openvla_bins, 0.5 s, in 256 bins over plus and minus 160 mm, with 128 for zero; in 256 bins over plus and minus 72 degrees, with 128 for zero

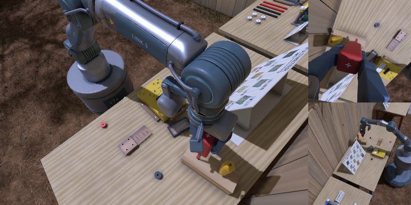R 122 95 449, 13 55 83, -78 -45 43, 41. Base. Camera 697, -13 -53 -84

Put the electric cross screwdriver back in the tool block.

129 133 141 128 128 128 75 128 128 128
